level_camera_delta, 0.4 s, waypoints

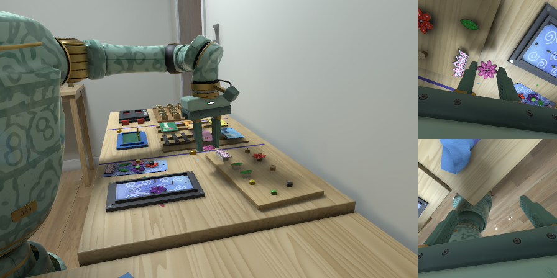R -258 78 233, 0 100 0, -30 0 -95, 110. L -11 236 692, 1 100 0, -88 1 -48, 36. Base. Camera 1103, -1 31 95, 100 3 0

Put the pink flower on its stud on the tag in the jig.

R500500500500500500500 L423508443500515501492 B500500500
